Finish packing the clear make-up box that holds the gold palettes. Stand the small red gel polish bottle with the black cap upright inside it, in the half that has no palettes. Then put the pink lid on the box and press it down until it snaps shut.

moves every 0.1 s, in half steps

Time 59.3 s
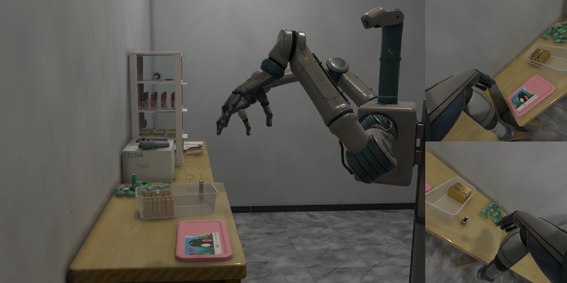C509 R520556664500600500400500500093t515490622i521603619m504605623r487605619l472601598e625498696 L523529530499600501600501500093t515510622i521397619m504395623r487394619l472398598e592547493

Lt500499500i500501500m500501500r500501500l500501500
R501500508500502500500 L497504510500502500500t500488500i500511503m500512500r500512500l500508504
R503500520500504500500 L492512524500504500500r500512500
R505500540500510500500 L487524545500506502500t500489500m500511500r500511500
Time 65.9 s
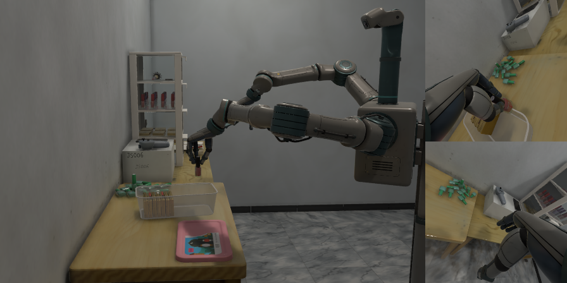C509 R527556707499600500406499534093t515490622i521603619m504605623r487605619l472601598e637500706 L487575623490599505590511457008t516464622i521441622m504442623r488446619l473444607e552530533

L484502407500482498500t499489496i500503499
L488500433498486500500t499488495i500504499e519510459
L493500457498490500500t499489496i500503499e512510475
L497502480t499488496i500505499
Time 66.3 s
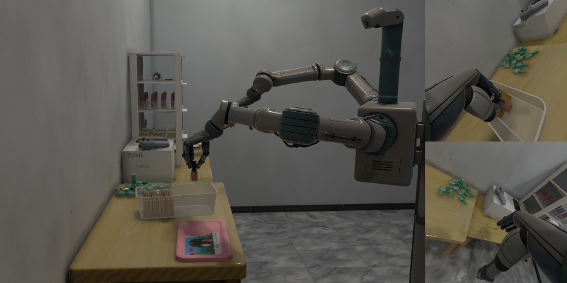C509 R527556707499600500406499534093t515490622i521603619m504605623r487605619l472601598e637500706 L485575610490599503593511466008t516464621i521440622m504442623r488446619l473444607e556532524

Lt498490496i500504499
L500500500
hold
hold
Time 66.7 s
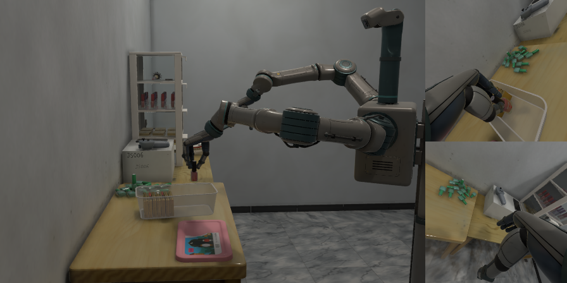C509 R527556707499600500406499534093t515490622i521603619m504605623r487605619l472601598e637500706 L485575610490599503593510466008t516464622i521441622m504442623r488446619l473444607e557532523

hold
L498514500
L498530500
L498554500
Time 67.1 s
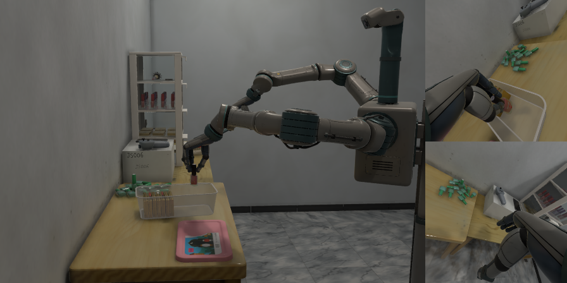C509 R527556707499600500406499534093t515490622i521603619m504605623r487605619l472601598e637500706 L484578610490599503593510466008t516464622i521441622m504442623r488446619l473444607e556533523

L498572500
L500578500
L502572500
L502554500e496520504
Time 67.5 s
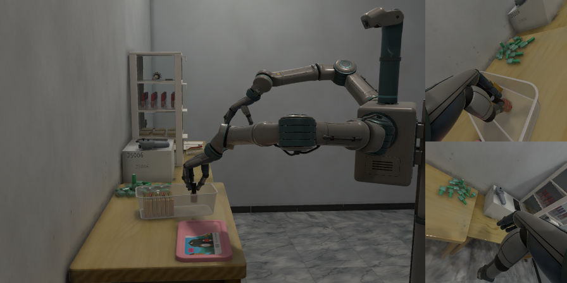C509 R527556707499600500406499534093t515490622i521603619m504605623r487605619l472601598e637500706 L484594610490599503593510466008t516464622i521441622m504442623r488446619l473444607e555536524

L500536500e498520500
L500522500e498510502
L500514500
L500506500
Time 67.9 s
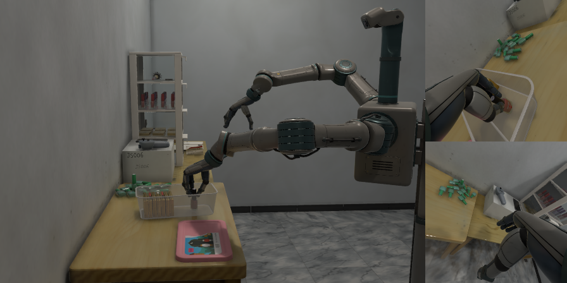C509 R527556707499600500406499534093t515490622i521603619m504605623r487605619l472601598e637500706 L484600610490599503593510466008t516464621i521441622m504442623r488446619l473444607e555539525

hold
hold
Lt499495498i500501499m501504498
Lt500501500i500501500m500500501
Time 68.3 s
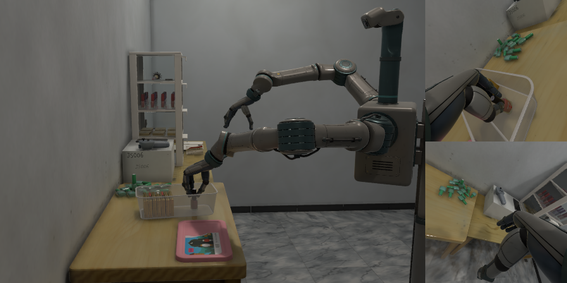C509 R527556707499600500406499534093t515490622i521603619m504605623r487605619l472601598e637500706 L484600610490599503593510466008t516464622i521441622m504442623r488446619l473444607e555539525

Lt500502500i500498500m500498500r500498500l500498500
Lt500504500i500496501m500496500r500495500l500495500
Lt500510500i500491501m500489500r500488500l500489501
Lt499514500i499486500m500484499r500484500l500482500
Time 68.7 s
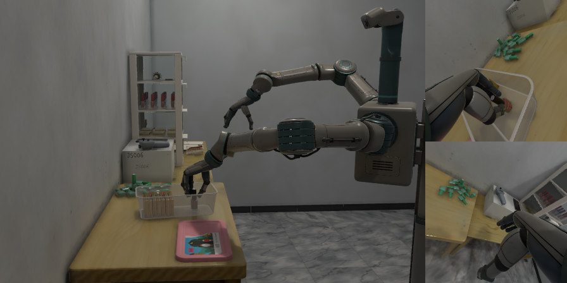C509 R527556707499600500406499534093t515490622i521603619m504605623r487605619l472601598e637500706 L484601610490599503593510466023t516472622i522434623m504434624r487437620l473436608e555539525

Li500488500m500488499r500488500l499485500
Li500493499r500490500l500490499
Lt500502500i500498499
hold
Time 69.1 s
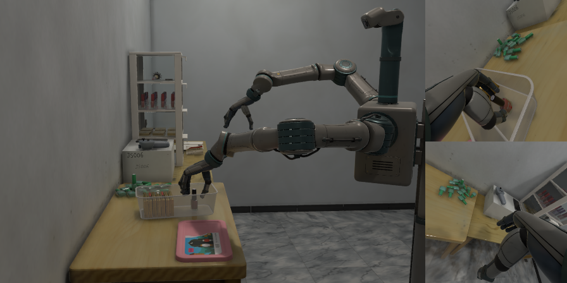C509 R527556707499600500406499534093t515490622i521603619m504605623r487605619l472601598e637500706 L484601610490599503593510466041t515480622i521425623m504425623r487425620l473423607e555539525

hold
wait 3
L500494500
L500482500
L500466500
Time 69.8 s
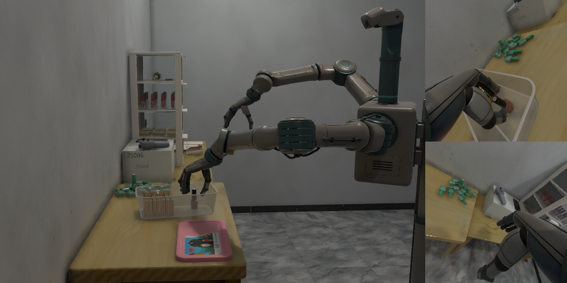C509 R527556707499600500406499534093t515490622i521603619m504605623r487605619l472601598e637500706 L484598610490599503593510466041t515480622i521425623m504425623r487424620l473423607e555538524

L500448500
L497442482500498498500
L495448452500494494500
L491464425499490490500
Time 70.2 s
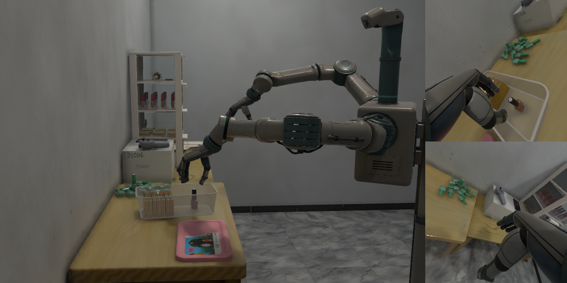C509 R527556707499600500406499534093t515490622i521603619m504605623r487605619l472601598e637500706 L483586603493600503595508469041t515480622i521425623m504425623r487424620l473423607e558535521

L488484409497486488500
L486498403497486488500e529514460
L488504401499486486500
L488504399499484486500
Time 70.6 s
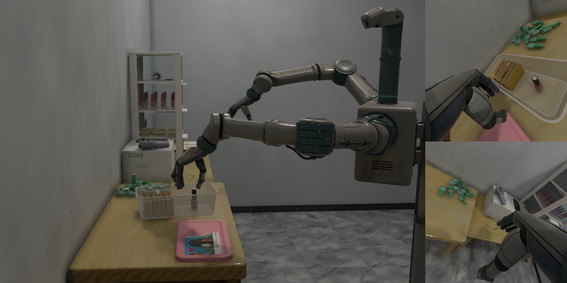C509 R527556707499600500406499534093t515490622i521603619m504605623r487605619l472601598e637500706 L482586584501600502598499478041t515480622i521425623m504425623r487424620l473423607e564537512

L486500399497484488500
L486502401497486488500
L486502401497486488500
L488512403497484486500
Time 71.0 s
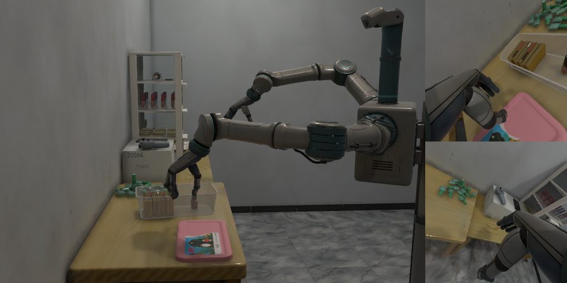C509 R527556707499600500406499534093t515490622i521603619m504605623r487605619l472601598e637500706 L479586559511599501599489491041t515480622i521425623m504425623r487424620l473423607e569538506

L488528407497484486500
L489548425497484486500
L493568453497484486500
L496568476499486490500
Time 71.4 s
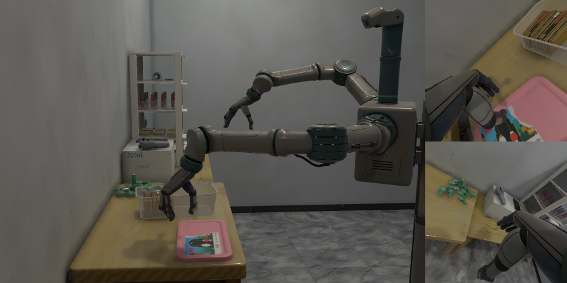C509 R527556707499600500406499534093t515490622i521603619m504605623r487605619l472601598e637500706 L477598545522597501597478503041t515480622i521425623m504425623r487424620l473423607e570540506

L499550490498492494500
L500528498498496496500
L500512502
hold
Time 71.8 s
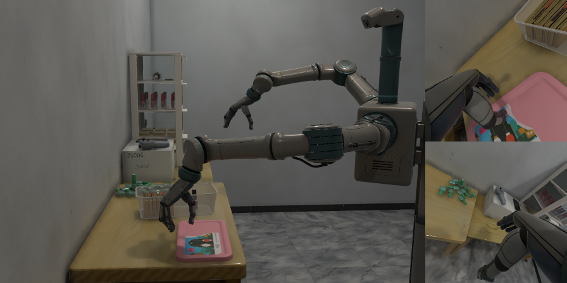C509 R527556707499600500406499534093t515490622i521603619m504605623r487605619l472601598e637500706 L477604545525597501597475506041t515480622i521425623m504425623r487424620l473423607e568540508

L500500500
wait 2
L496512498
L494526498500500502500
L498536498e498512500
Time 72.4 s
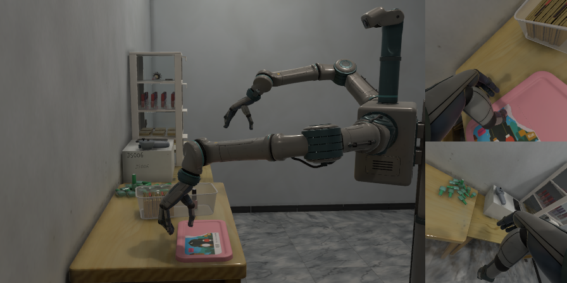C509 R527556707499600500406499534093t515490622i521603619m504605623r487605619l472601598e637500706 L477606544524597501597476506041t515480622i521425623m504425623r487424620l473423607e568541508

L508536499e502514496
L522522499
L536506500
L552502503
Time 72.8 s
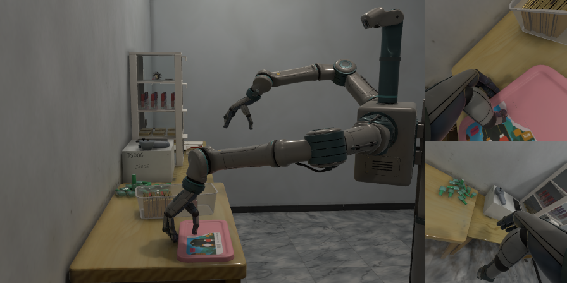C509 R527556707499600500406499534093t515490622i521603619m504605623r487605619l472601598e637500706 L480611544524597501597476506041t515480622i521425623m504425623r487424620l473423607e571543505

L558500504
L556500504
L550500503
L540500503
